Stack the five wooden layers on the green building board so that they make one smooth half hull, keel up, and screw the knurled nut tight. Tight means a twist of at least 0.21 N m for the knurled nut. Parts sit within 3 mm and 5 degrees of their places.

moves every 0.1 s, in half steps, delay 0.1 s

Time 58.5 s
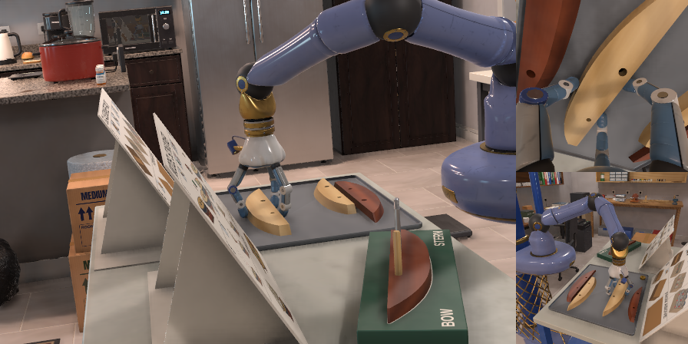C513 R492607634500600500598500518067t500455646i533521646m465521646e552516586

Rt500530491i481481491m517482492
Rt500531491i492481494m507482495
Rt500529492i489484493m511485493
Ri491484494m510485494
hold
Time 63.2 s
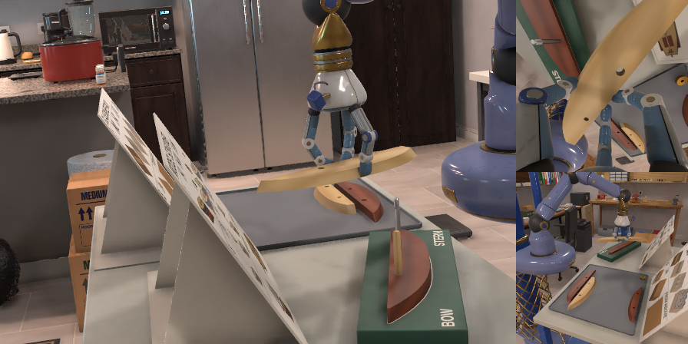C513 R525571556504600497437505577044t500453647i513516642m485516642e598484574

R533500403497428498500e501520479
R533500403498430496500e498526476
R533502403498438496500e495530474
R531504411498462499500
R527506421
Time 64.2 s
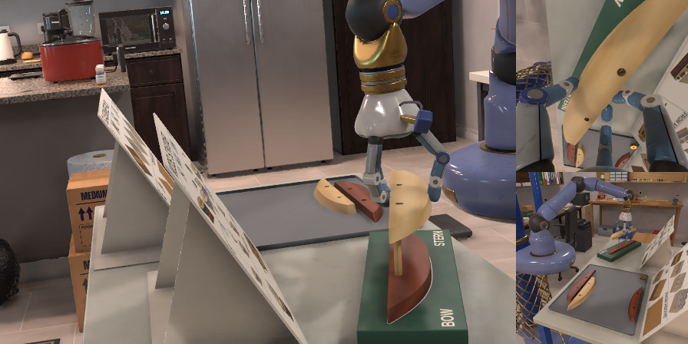C513 R539575517507600501402507516044t500454647i512518641m486518642e598496564

hold
R499498502
hold
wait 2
R495500509501500498500
R490500513502500497500
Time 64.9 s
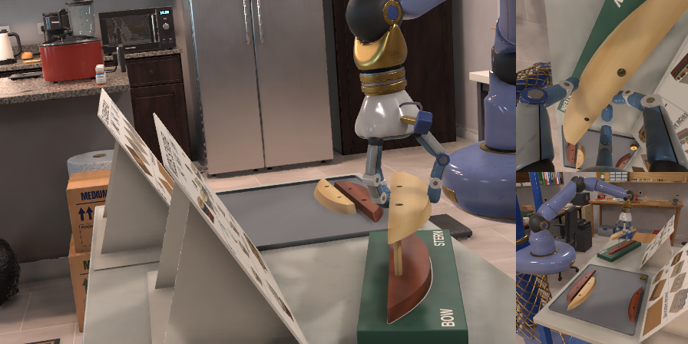C513 R539575517507600500402507517043t500455647i512518641m487518642e598496564

R492502509
R498504503
R502506501
R500506500
R500506500
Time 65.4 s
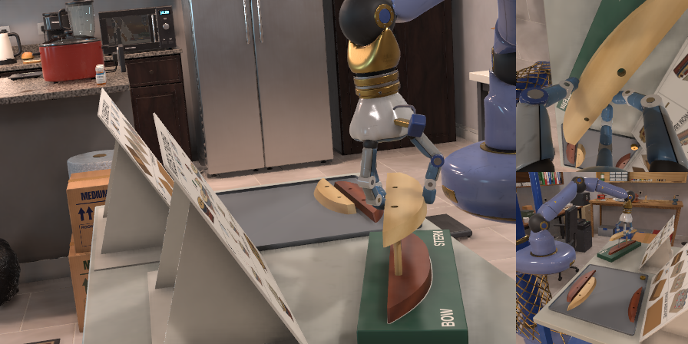C513 R537576519509600501402508517043t500455647i512518641m487518642e596496564

R499506502
hold
hold
hold
R499494502492500502500
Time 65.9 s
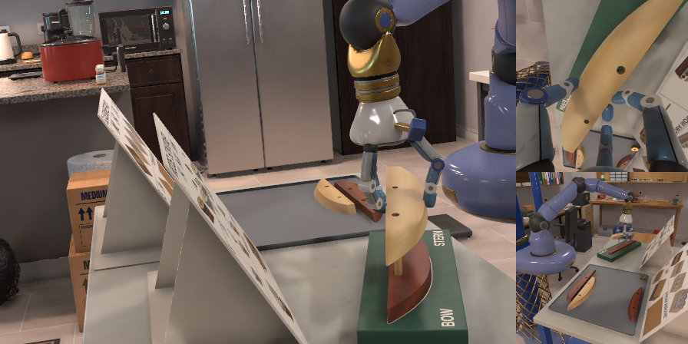C513 R537577519509600501402508517042t500455647i511517641m488518641e596497564

R500490504485502502500
R501492505488502500500
R501496503496500500500
R498500499
R498500499
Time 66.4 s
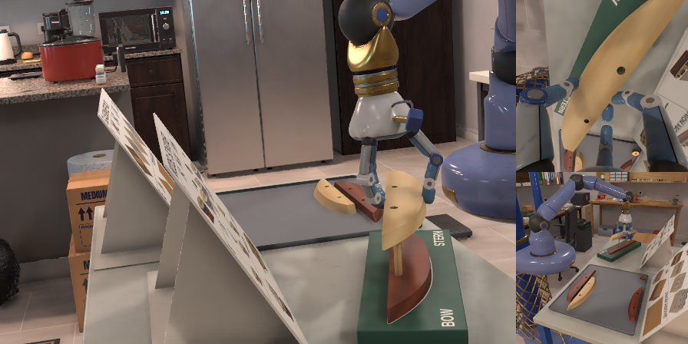C513 R537576519508599494402509517042t500455647i511518641m488518641e597493567

hold
R501502498
hold
R503502499
R503502502
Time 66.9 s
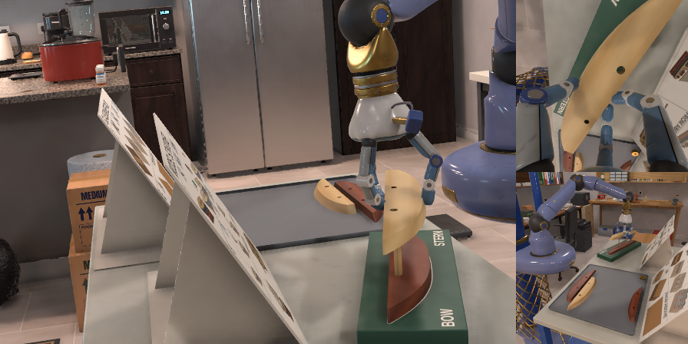C513 R537577519508600494402509517042t500455646i511518641m488518641e597493566

hold
R499500502
R496502502
R497502501
hold
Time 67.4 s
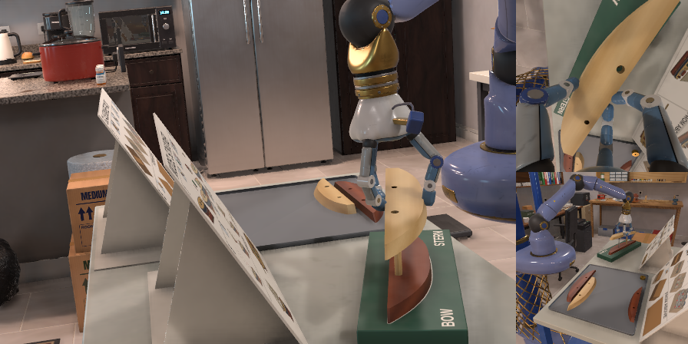C513 R537577519508600494402509517042t500455646i511518641m489518641e597493566

R501502498
hold
hold
hold
hold
R501494503487502502500
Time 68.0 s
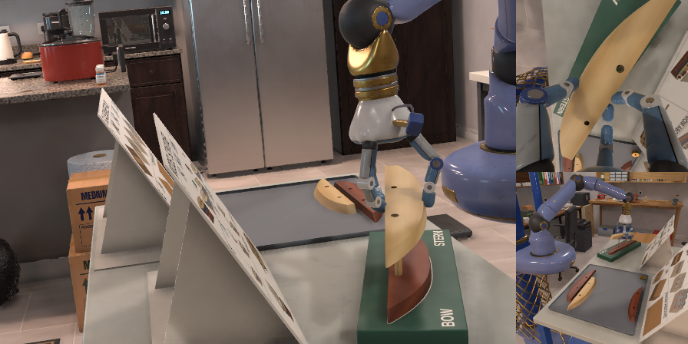C513 R537578519508600494402509517042t500455646i511518641m489518641e597493566

R500490504476504502500
R500492507483502501500
R498496503493500500500
R500500500i494485494m503485496
R503500502
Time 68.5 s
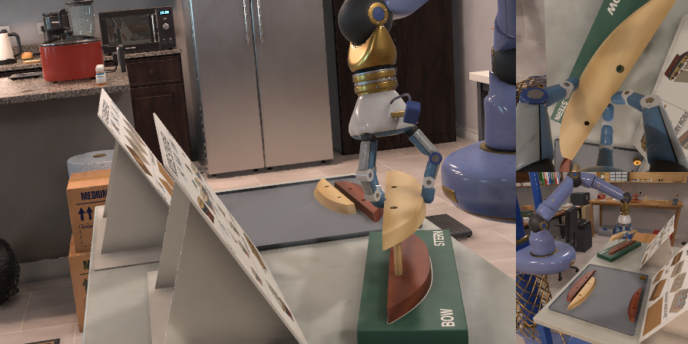C513 R537576519507598483402510517042t500455646i511518641m489518641e598488571

R503502499
R502502497
R499502497
R497502498
R496502500
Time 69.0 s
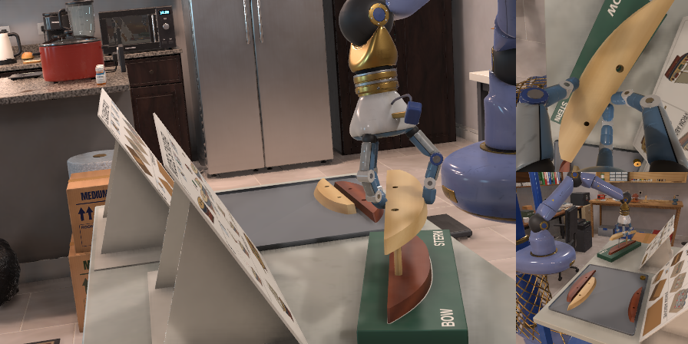C513 R537577519507598482402510517042t500455646i510517641m489518641e598488570

R496500502
R500500504
R501502505
R503502502
R503502499
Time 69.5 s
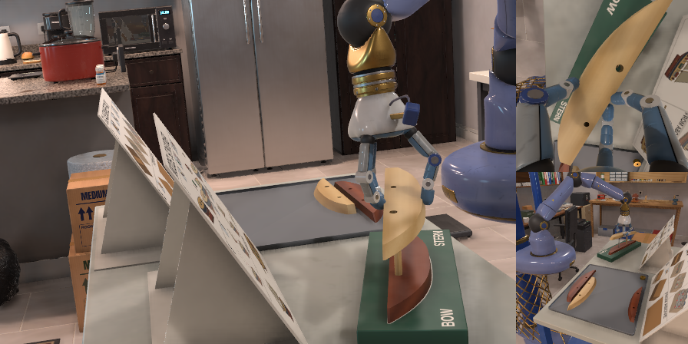C513 R537577520507598482402510517042t500455646i510517641m489518640e598488571

R501502498
hold
hold
Rm502484496
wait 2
R500494500492500502500e507494504
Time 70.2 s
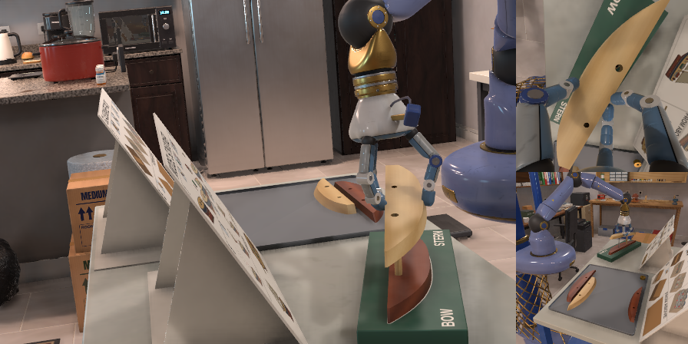C513 R537577519507598482402510517042t500455646i510517641m489518640e598488570

R500490500485500502500
R501488503482502503500
R500490504485502502500
R503492502490500501500
R505496499
